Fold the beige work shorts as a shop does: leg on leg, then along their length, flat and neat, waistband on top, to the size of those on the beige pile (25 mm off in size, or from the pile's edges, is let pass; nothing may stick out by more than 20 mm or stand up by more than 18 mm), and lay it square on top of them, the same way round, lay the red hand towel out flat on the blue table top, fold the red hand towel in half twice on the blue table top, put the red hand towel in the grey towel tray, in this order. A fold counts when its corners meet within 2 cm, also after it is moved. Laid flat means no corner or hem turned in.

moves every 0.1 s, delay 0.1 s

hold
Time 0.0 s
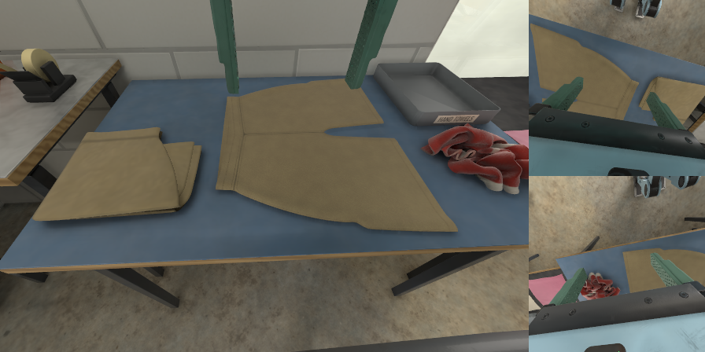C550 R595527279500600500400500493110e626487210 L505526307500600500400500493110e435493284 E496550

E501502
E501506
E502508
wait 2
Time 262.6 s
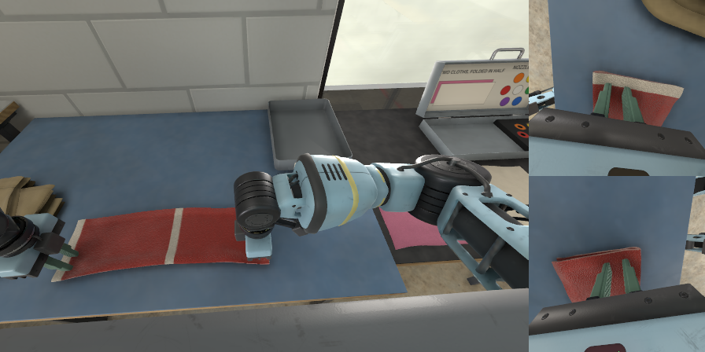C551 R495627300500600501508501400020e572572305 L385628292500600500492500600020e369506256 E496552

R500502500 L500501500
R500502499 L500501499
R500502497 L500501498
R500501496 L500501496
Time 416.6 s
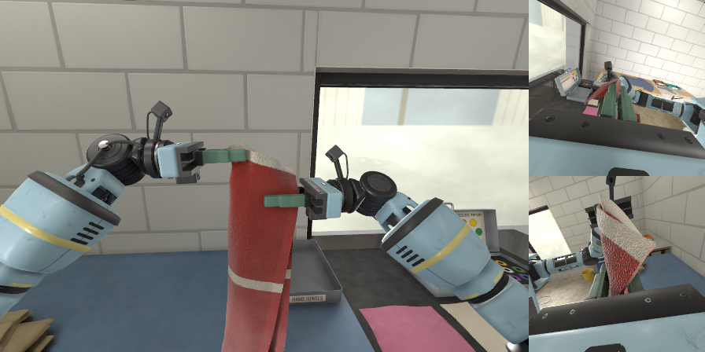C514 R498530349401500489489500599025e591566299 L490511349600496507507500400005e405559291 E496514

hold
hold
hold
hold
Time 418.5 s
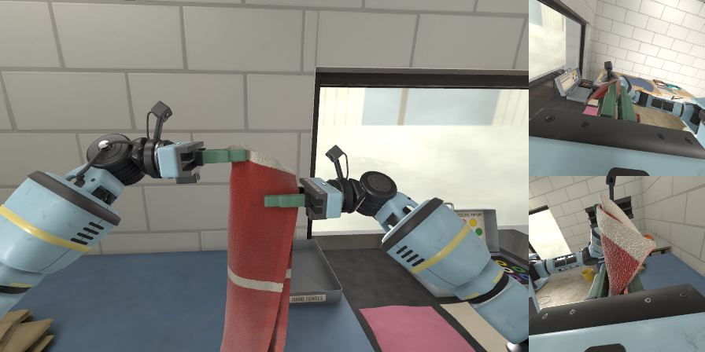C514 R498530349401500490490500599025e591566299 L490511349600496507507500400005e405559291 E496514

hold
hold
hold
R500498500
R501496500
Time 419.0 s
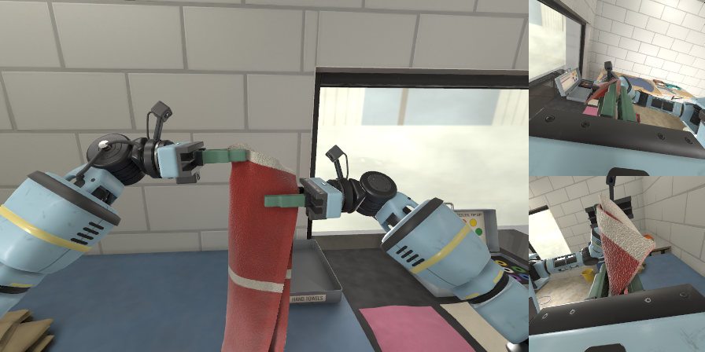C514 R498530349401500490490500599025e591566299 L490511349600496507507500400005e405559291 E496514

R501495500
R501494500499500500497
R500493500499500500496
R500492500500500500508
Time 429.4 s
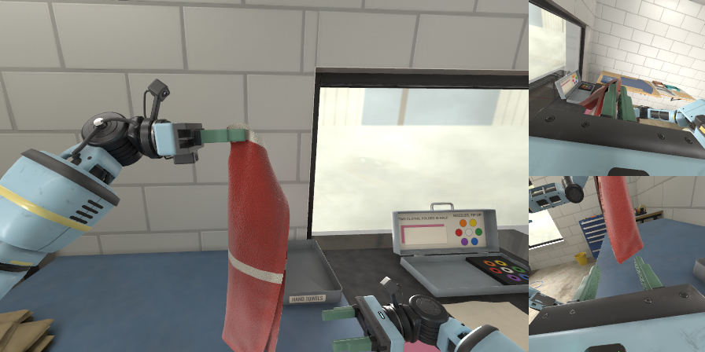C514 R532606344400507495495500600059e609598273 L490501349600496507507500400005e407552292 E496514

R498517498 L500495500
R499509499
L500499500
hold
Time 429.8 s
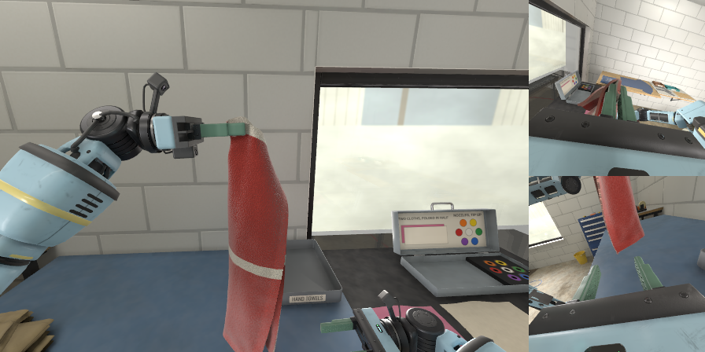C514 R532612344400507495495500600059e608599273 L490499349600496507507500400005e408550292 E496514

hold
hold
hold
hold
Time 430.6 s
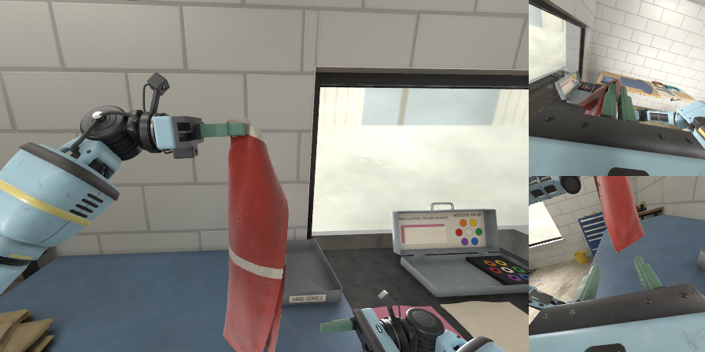C514 R532612344400507495495500600059e608599273 L490499349600496507507500400005e408550292 E496514

E500571
E500596
E500602
E500586
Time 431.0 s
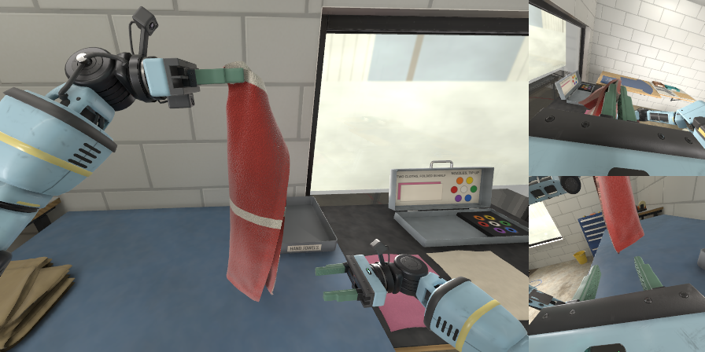C531 R532606346400507495495500600059e608593275 L490494351600496507507500400005e408544294 E496531

E500554
hold
hold
hold
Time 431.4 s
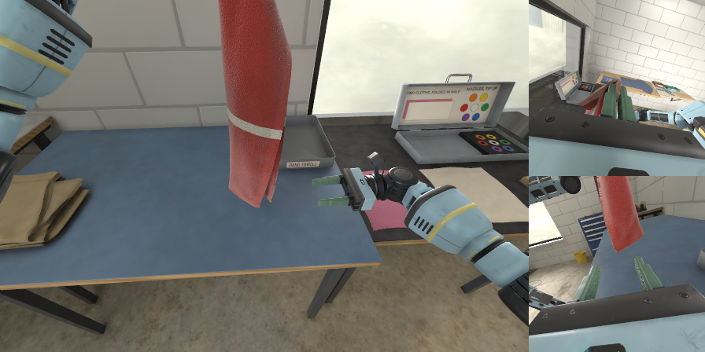C544 R532601348400507495495500600059e608589278 L490489353600496507507500400005e408540297 E496544

R500501500
hold
R500500500
hold
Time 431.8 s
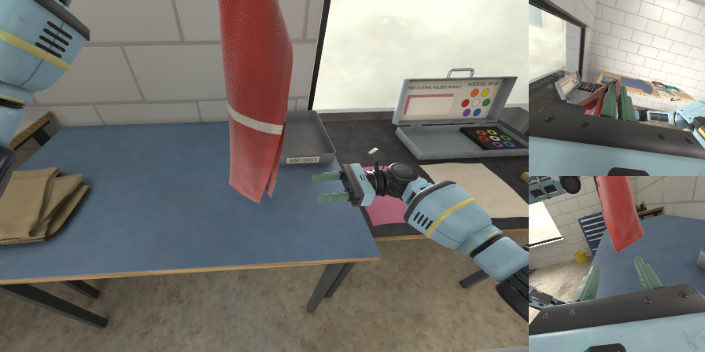C545 R532602348400507495495500600059e608589278 L490489354600496507507500400005e408540297 E496545

hold
R496501499499503500497
R492501498499507500494
R489502497500509500500 L500500500
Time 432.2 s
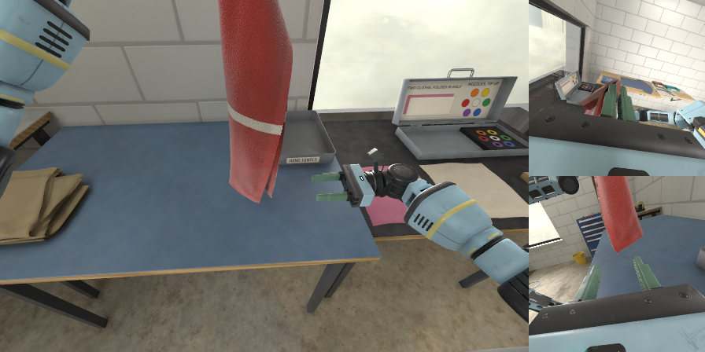C545 R530602348400507499500501600053e610590276 L490489354600496507507500400005e408540297 E496545

R488502497501510500496
R488502497500511500500
R487502497500512500496
R486502497500512501500
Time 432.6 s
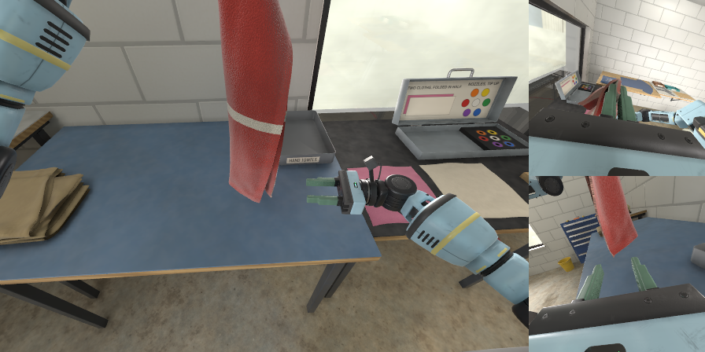C545 R524603347401507515515500599045e613592269 L490489354600496507507500400005e408540297 E496545

R485502497500513501495
R485502496501513500500
R485502496501513500496
R486502496500514500500
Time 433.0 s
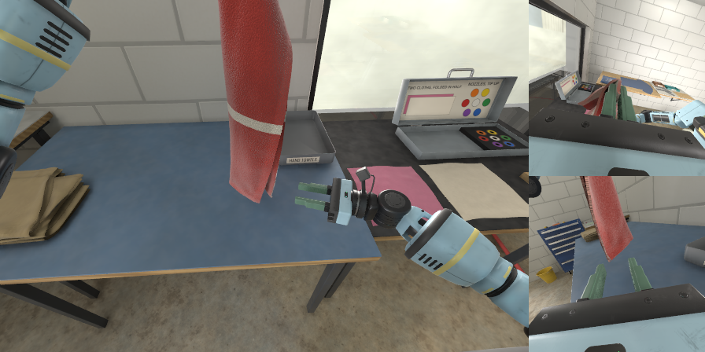C545 R518604345406506534534500594036e614595264 L490489354600496507507500400005e408540297 E496545

R486502496500514501496
R486502496500513501500
R486502496500512500497
R488501497501511500500
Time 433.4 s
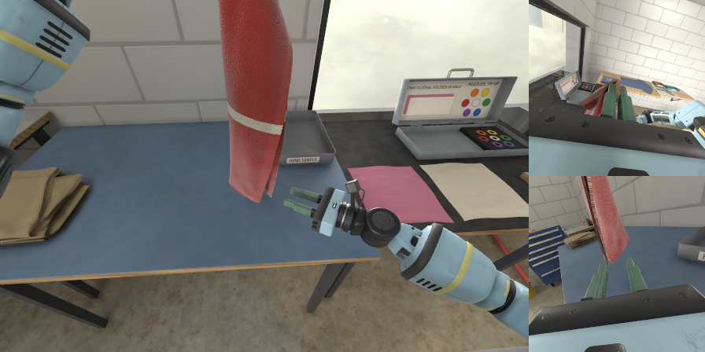C545 R512605344414506551551501586029e615594264 L490489354600496507507500400005e408540297 E496545

R489501497501510500497
R490501497500509501500
R492501498500508500500
R495502498500505500500
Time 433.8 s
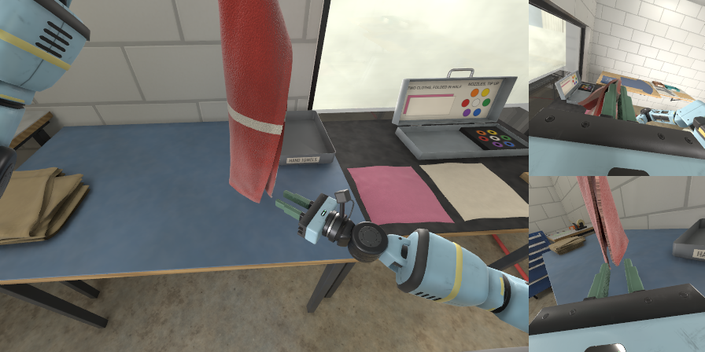C545 R508606342422506563563501578026e615591268 L490489354600496507507500400005e408540297 E496545

hold
L500500500
hold
hold
R498500502
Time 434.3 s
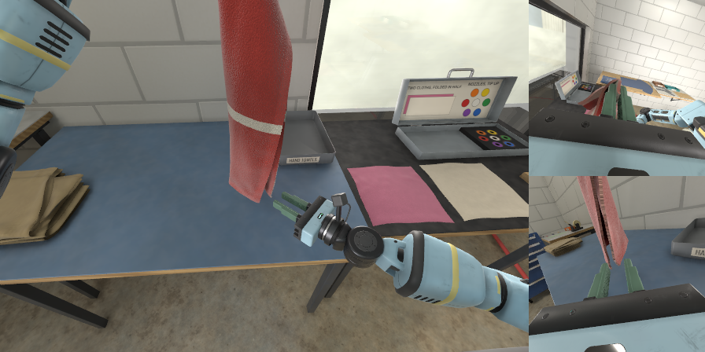C545 R507606342423505564564501577026e615591268 L490489354600496507507500400005e408540297 E496545

R495500504
R492501506
R491502507500500500497
R491502509
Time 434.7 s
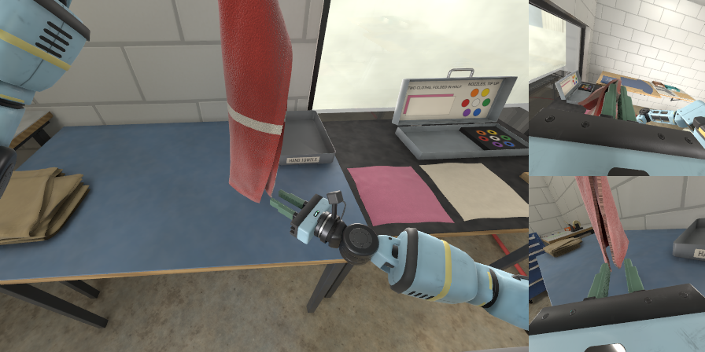C545 R504606345423505564564501577023e612592271 L489489354600496507507500400005e408540297 E496545

R490501509
R491501510
R491501510
R492501509
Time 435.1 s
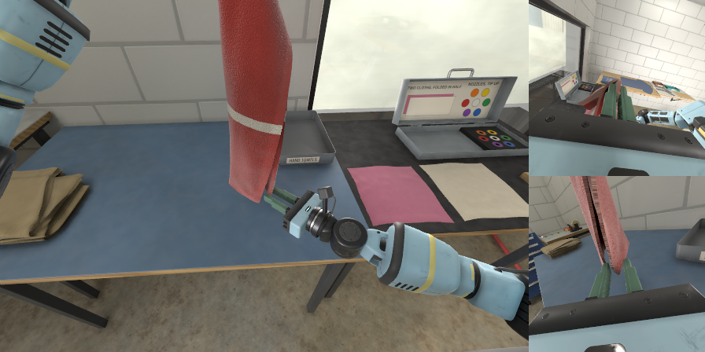C545 R501607348423505564564501577023e609593274 L489489354600496507507500400005e408540297 E496545

R492501508
R494501508
R495501506
R497500503
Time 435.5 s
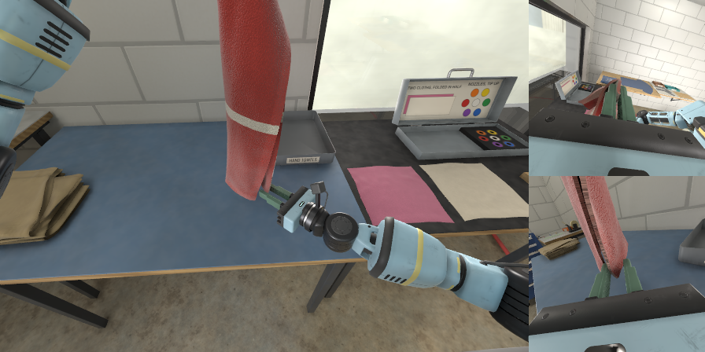C545 R498607352423505564564501577023e605593277 L489489354600496507507500400005e408540297 E496545

R499500501
hold
R500500500500500500489
hold
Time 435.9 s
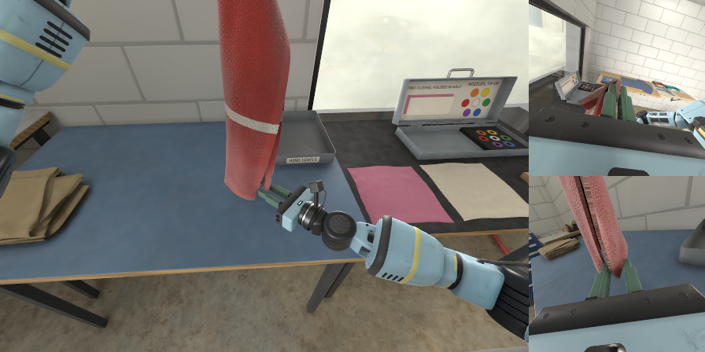C545 R497607353423505564564501577015e604593277 L489489354600496507507500400005e408540297 E496545

hold
hold
R500500500500500500494
R500500500500500500494
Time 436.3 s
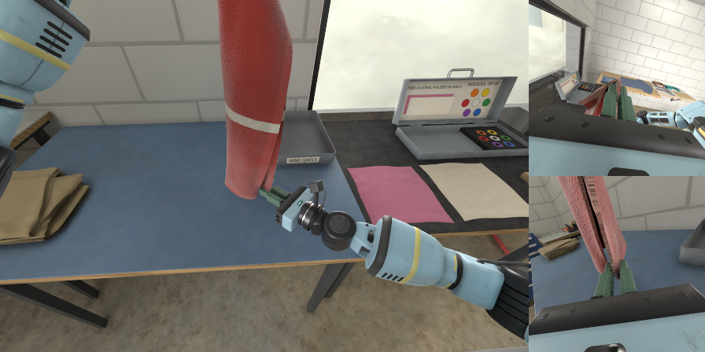C545 R497607352423505564564501577005e604593277 L489489354600496507507500400005e408540297 E496545

hold
hold
hold
hold
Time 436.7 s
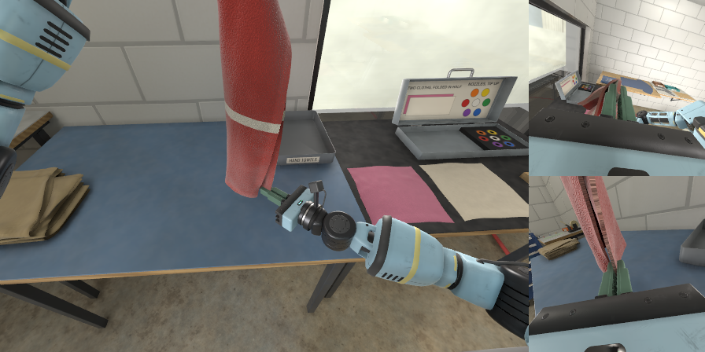C545 R497607352423505564564501577004e604593277 L489489354600496507507500400005e408540297 E496545

hold
hold
hold
hold
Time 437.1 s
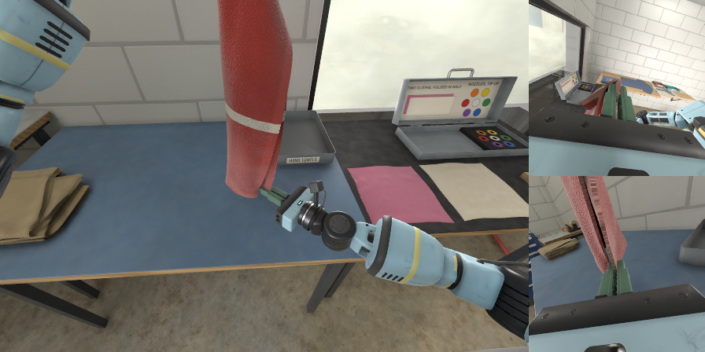C545 R497607352423505564564501577004e604593277 L489489354600496507507500400005e408540297 E496545

hold
hold
hold
hold
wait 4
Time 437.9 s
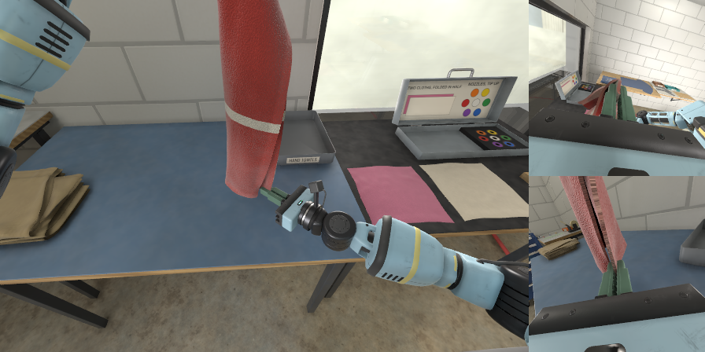C545 R497607352423505564564501577004e604593277 L489489354600496507507500400005e408540297 E496545

hold
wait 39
R502498501502499498500 L498502499
R504495503504498496500 L497503498
R504493504505497495500 L497504497
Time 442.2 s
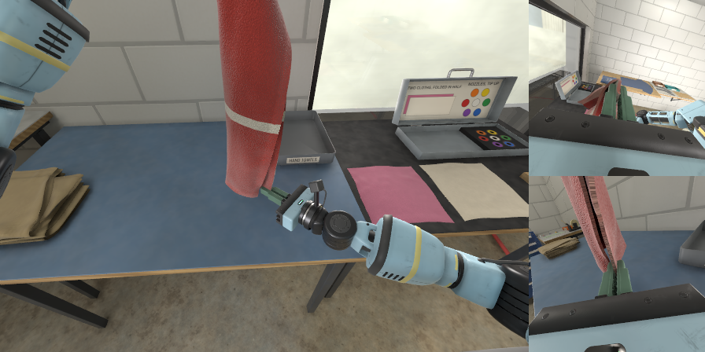C545 R498606353422506563563497578004e605592278 L489490353600496507507500400005e407541297 E496545

R504494504505496495500 L497504497
R504494504506496495500 L497505497500499501500
R505493504506496495500 L496505497
R505492503506496495500 L496506497
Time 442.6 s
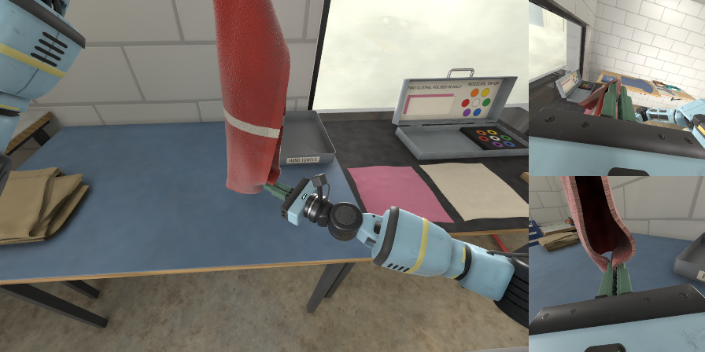C545 R500603355419507559558486580004e607589279 L487492352600497508508500400005e404543296 E496545

R504491504506496495500 L496507497501499500500
R504491504506496495500 L497507497
R504491504507496495500 L496507497500498500500
R504491503508496495500 L496507496
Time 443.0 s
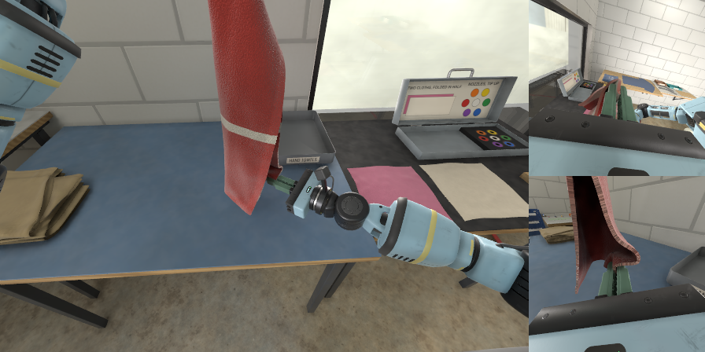C545 R502599356417507555551474582004e609586280 L486495351599497510510500400005e401546294 E496545

R504491503508495495500 L496508496500499501500e490504495
R505489504508495494500 L496509497500499501500e490503495
R505489504508496494500 L496510497
R504488503509496494500 L496510497500498500500
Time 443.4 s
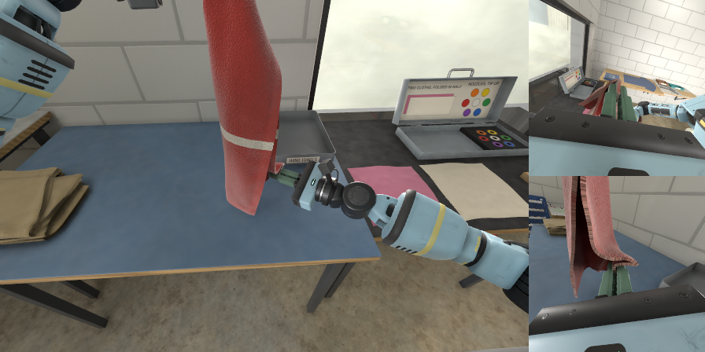C545 R504595358414508550543460581004e610584281 L484499349599498511511499401005e397548292 E496545

R503489502509495495500 L496510496
R503487503510495495500 L496511496501498501500
R503487503510495494500 L496511497
R503486503510495494500 L496512496500498500500
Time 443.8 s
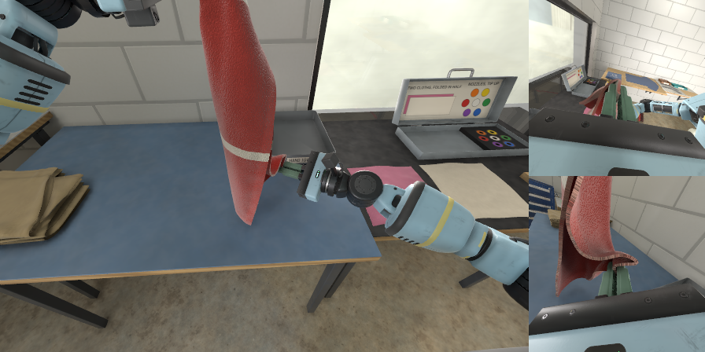C545 R505590359411508546535447577004e609585280 L483503348599499514514500401005e394550291 E496545

R504486503511495495500 L495512496500498500500
R503486502511495495500 L495513496500498501500
R502486501511495495500 L496512496500498501500
R503484502512495495500 L496514496500498501500
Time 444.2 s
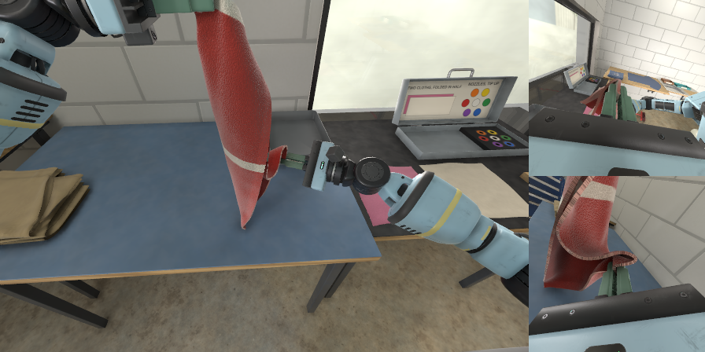C545 R506583360409509540523431569004e609584282 L481509346599500516516500401005e390555287 E496545

R502485501513495495500 L495515497500498500500
R502483502514495494500 L495516496500497500500
R502483501514495494500 L495517495
R502481501515494495500e498494505 L494518495500497501500
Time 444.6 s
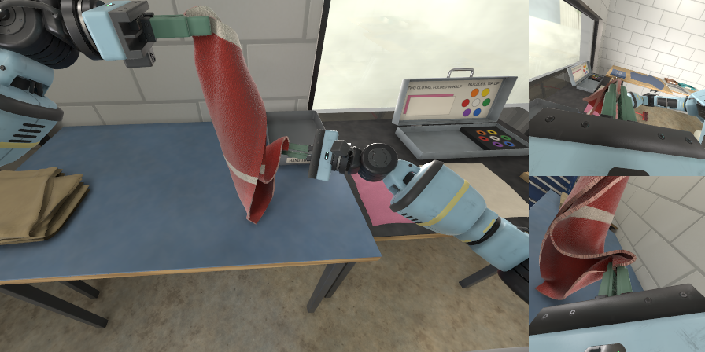C545 R507577360407509535513419557004e608583283 L479515344598500519519500402005e387558284 E496545

R502481501516494495500 L494520495500497501500
R502479501517494495500 L494521495500497501500
R502480501517494495500 L495523495500497500500
R502479501517494495500 L495522495500497500500
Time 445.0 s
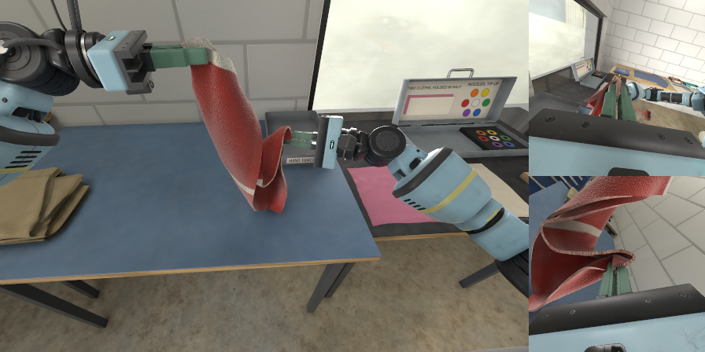C545 R508569360405508529503407536004e607581285 L476524342597501523523500403005e382563279 E496545

R501479501517494495500 L495523495500497501500
R501478501517494495500 L495522496500497501500
R501477501517495496500 L495523496499497500500
R502478501517495496500 L495523496499497500500
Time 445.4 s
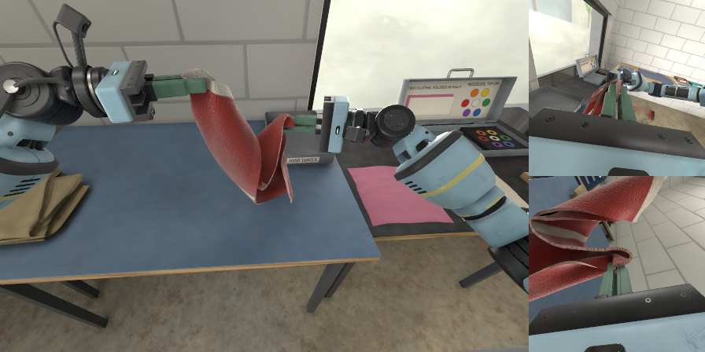C545 R509560361403509522494401511004e605579288 L474533340596502527527500404005e378568274 E496545

R502477501518496496500 L496523496500497501500
R501478500517496497500 L497522497500497501500
R500477500516496497500 L497522497500497500500
R500478500515497497500 L497521498500497500500
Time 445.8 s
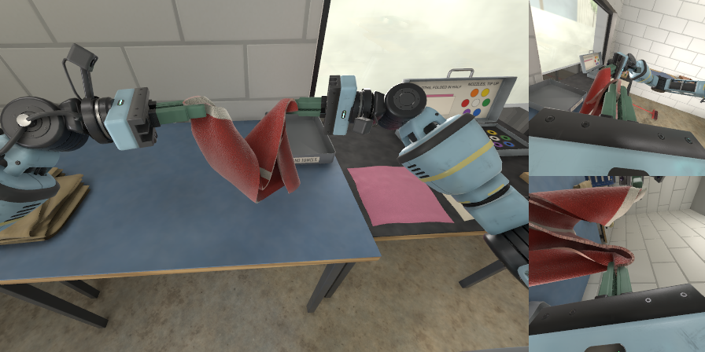C545 R509550361402509518489402485004e603576291 L473543338595503531531500405005e375572268 E496545

R500477501515498498500 L499520498500497501500
R500478500515498498500e499489506 L500519498
R500479500514499497500 L500518499500498500500
R500479500514499497500 L500519499500498500500
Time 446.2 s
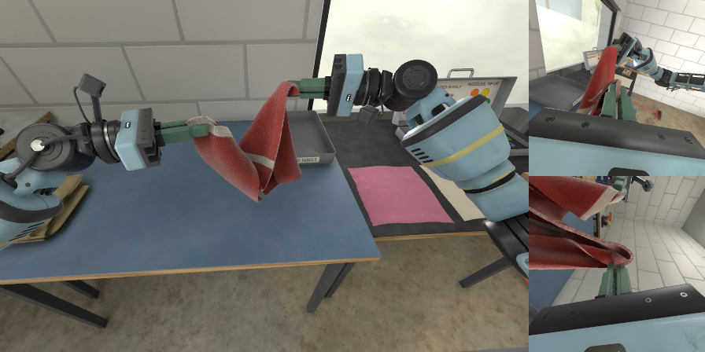C545 R509540361402509517485409461004e602570294 L472553337594503535535500406005e374577263 E496545

R499478499513499498500 L500518499500498501500
R499478499513499498500 L500517499500498501500
R500478499513499498500 L500517499499498500500
R500479499513499498500 L500517499499498500500
